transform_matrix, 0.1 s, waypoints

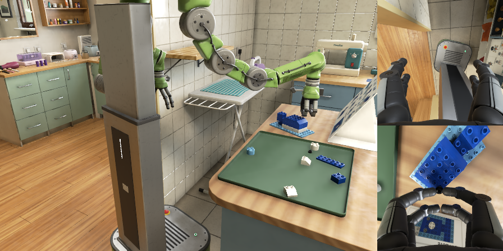R 568 -453 78, 0 0 -100, 82 58 0, 10, tips 18 -14 131, 18 12 131, -18 9 130, -18 -8 130. L 193 199 78, 0 0 -100, 18 -98 0, 126, tips 18 74 147, 18 -74 147, -18 -74 147, -18 74 147. Base. Camera -705 -986 549, 63 68 -38, 73 -69 -1
right matrix: -0.576 0.818 -0.002 0.568 0.818 0.576 -0.004 -0.453 -0.002 -0.004 -1.000 0.078; gripper: 0.010; thumb: 0.018 -0.014 0.131; index: 0.018 0.012 0.131; middle: -0.018 0.009 0.130; ring: -0.018 -0.008 0.130
left matrix: 0.984 0.176 0.000 0.193 0.176 -0.984 0.005 0.199 0.001 -0.005 -1.000 0.078; gripper: 0.126; thumb: 0.018 0.074 0.147; index: 0.018 -0.074 0.147; middle: -0.018 -0.074 0.147; ring: -0.018 0.074 0.147
base: 0.000 0.000 0.000

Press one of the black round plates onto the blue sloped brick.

right matrix: -0.585 0.811 -0.001 0.570 0.811 0.585 0.002 -0.453 0.002 0.000 -1.000 0.073; gripper: 0.000; thumb: 0.018 -0.012 0.130; index: 0.018 0.009 0.130; middle: -0.018 0.008 0.130; ring: -0.018 -0.007 0.130
left matrix: 0.986 0.165 0.002 0.193 0.165 -0.986 0.004 0.200 0.003 -0.004 -1.000 0.078
